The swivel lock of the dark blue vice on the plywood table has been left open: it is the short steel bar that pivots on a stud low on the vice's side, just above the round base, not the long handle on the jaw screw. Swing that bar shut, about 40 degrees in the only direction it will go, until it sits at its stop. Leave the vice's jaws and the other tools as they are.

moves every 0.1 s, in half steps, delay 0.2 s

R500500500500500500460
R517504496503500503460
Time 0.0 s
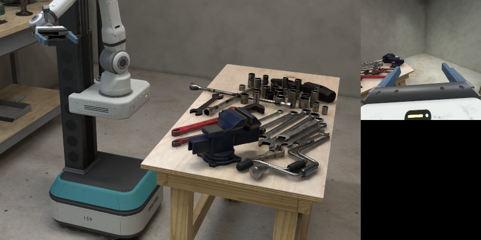C524 R392623703555506416417491445110e417575811

R546510487507498511460
R575518480510496516460
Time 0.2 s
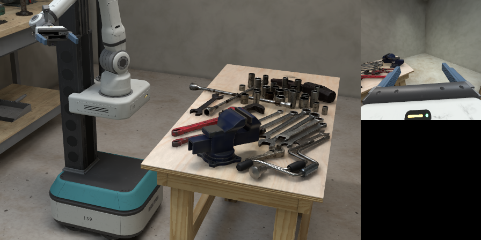C524 R392623703555507416417491445110e417576811

R592524474513494520460
R602526471516494523460
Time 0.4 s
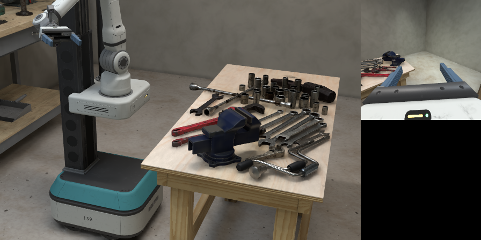C524 R399625701555512417418489444095e419575812

R606526470516496523460
R605526473516496523460
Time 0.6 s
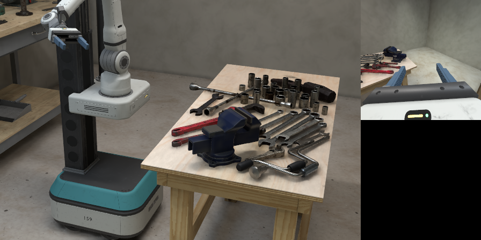C524 R409627698556520419420486441077e422575814

R602526471515496521460
R602526469515494521460
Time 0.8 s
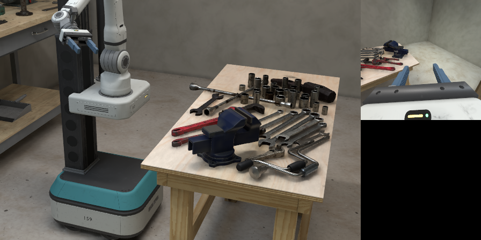C524 R420630695555529421422483440059e424575816

R604528469515494521460
R604530469513496521464
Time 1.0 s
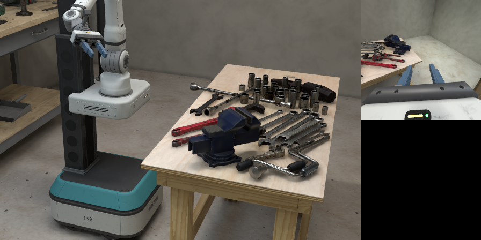C524 R431633691553538424425480437041e425575818

R602528469513496520500
R602530469515496519500
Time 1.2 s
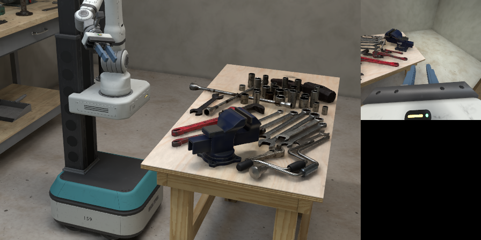C524 R442636688552546428428478434023e425575816

R601532467513496520500
R599532468512496518500
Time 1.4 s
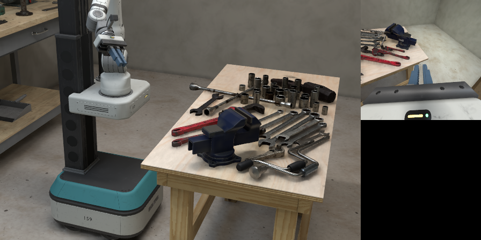C524 R453639685549553431430476432005e426575813

R599534466512496516500
R599536466512496516500
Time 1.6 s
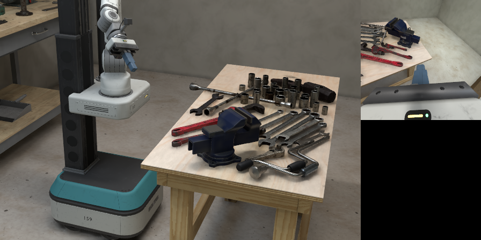C524 R464643681546560434433475430000e427575808

R599536466512496516500
R594538465510496516500
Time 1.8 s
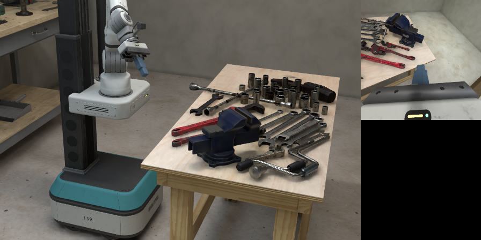C524 R474647678543566438435474428000e429576801

R592542463510496516500
R592546462510496514500
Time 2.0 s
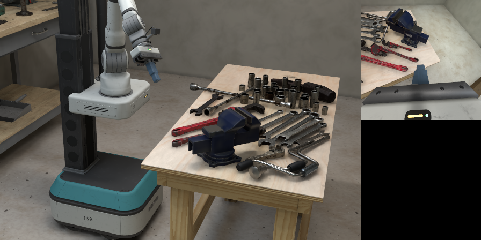C524 R482650675541570441438474426000e433578794

R589548460510496514500
R585554459509498512500
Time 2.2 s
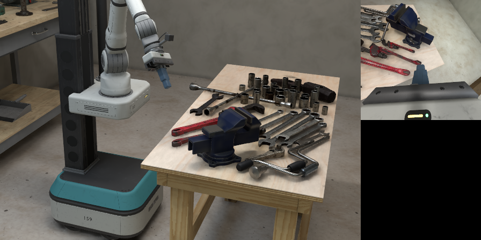C524 R495655670536575445441473424000e439581786

R580560458509498510500
R570562458506498509500
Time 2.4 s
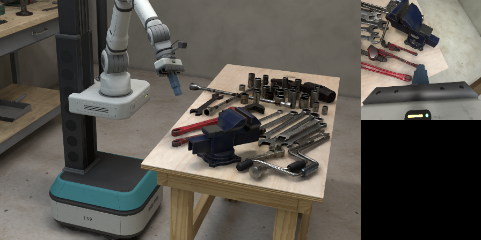C524 R504661666533579449443473422000e445586778

R558562459504498509500
R542554467503498505500
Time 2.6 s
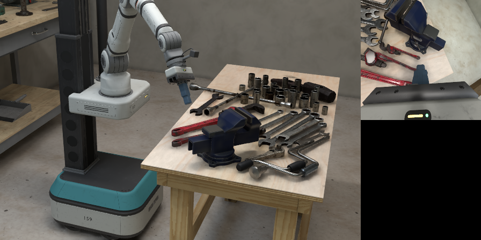C524 R511666662531581451444473421000e451591770

R526546473503498503500
R513526485
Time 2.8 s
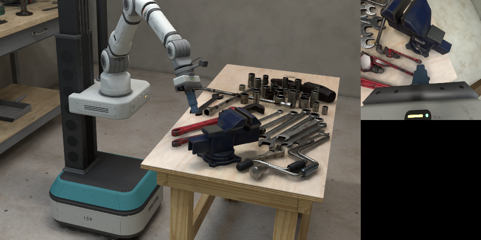C524 R518674657528584453446473420000e457598764

R505510495
R500500500
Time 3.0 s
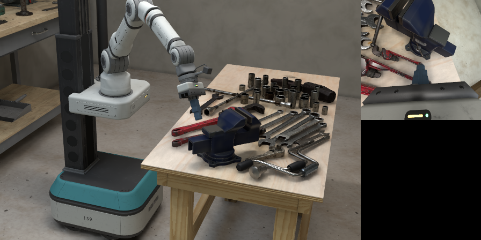C524 R520678654527585454447473420000e460602759

hold
hold
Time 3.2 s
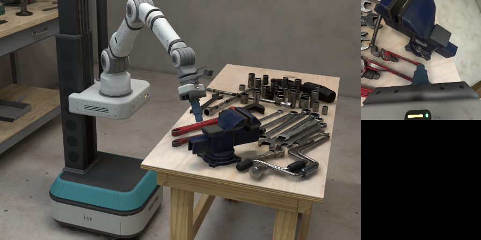C524 R521679654527585454447473419000e461603758

R507508488
R519520467
R523534459
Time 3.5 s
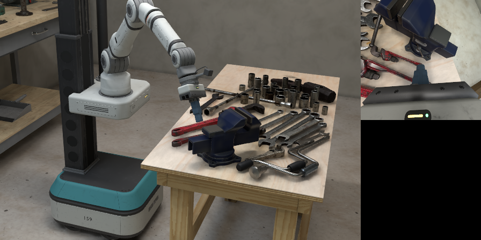C524 R521679654527584454447473420000e461603758

R519540467
R513534478
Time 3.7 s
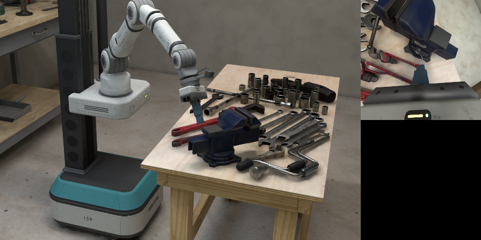C524 R523681651527584454447473420000e462607756

R511528485
R508524490
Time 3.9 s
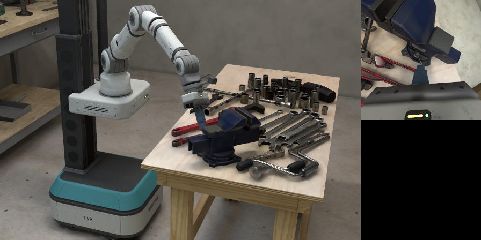C524 R525685647527585454447473419000e464611752

R504520491
R502520493
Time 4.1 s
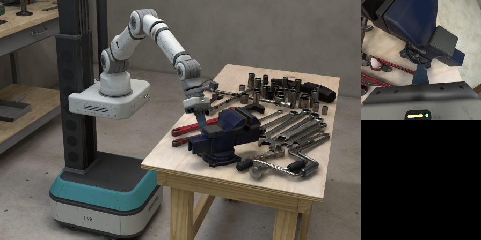C524 R526688645527585454447473419000e465614750

R504526491
R505532488
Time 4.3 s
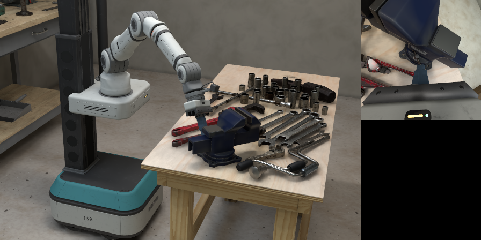C524 R526690645527584454447473420000e466615749

R505536486
R506538484
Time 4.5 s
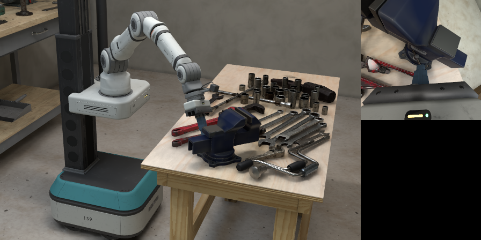C524 R526690644528584453447473420000e466616749

R506538482
R508538482
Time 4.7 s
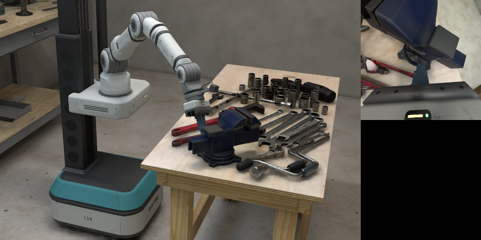C524 R526690643528583452447472420000e466616748

R508538484
R508538484
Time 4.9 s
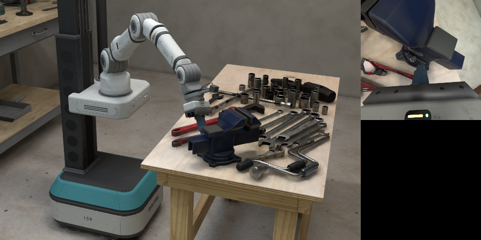C524 R526690642528583452447472420000e466618747

R511538485
R511538487
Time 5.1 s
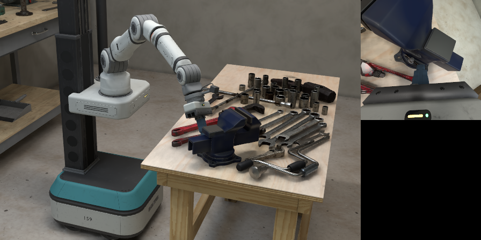C524 R526690640528583452447472420000e467619746

R512540489
hold
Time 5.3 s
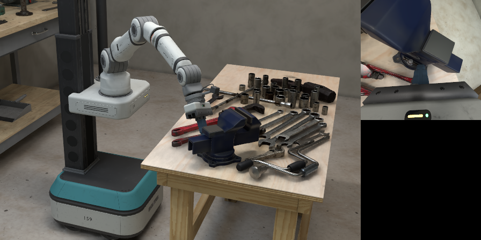C524 R527690639528583452447472420000e467621746

hold
R505518495
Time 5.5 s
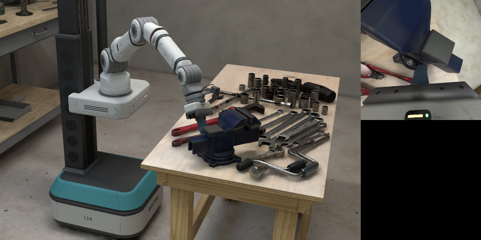C524 R527690639528584453447472420000e467621745

R499496504
R489464521
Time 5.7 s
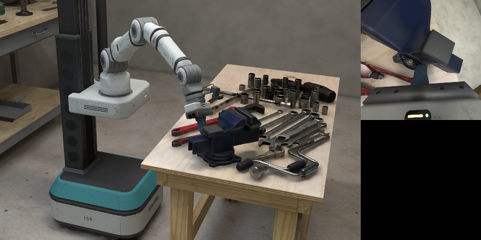C524 R527690639527584453447472420000e467621745

R480430538500500500540
R473410550500500498540
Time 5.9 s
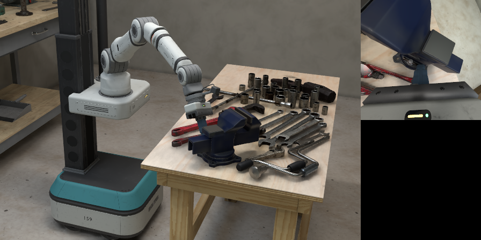C524 R527690639527584453447473420000e467620746

R473412552500500500540
R474420547500500500540
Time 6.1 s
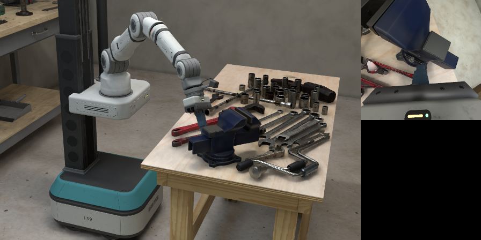C524 R525683643527584454447473420000e465614750

R479432542500500500540
R485452530502500501540
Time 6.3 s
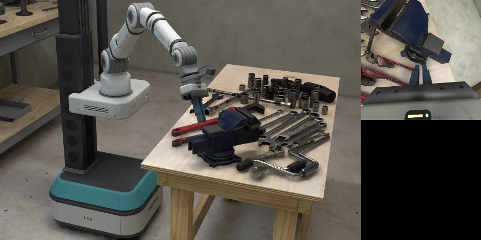C524 R523676647528584454447473420008e461606756

R491466521502500501540
R496482509500500500540
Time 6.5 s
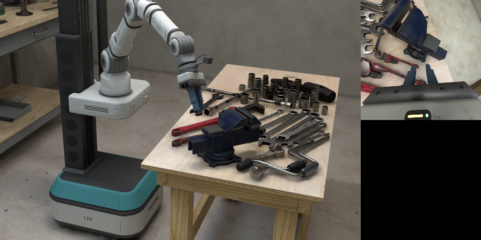C524 R520666653528584453447473420030e459601760

R497494503500500500540
R498500500500500500540
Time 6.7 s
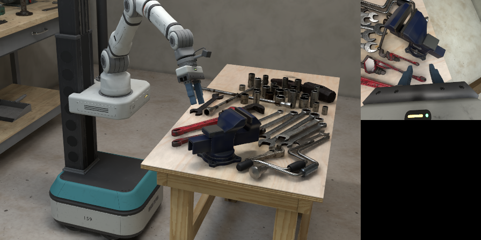C524 R519662656527584454447473420048e458599763

R500502500500500500540
R500500500500500500535
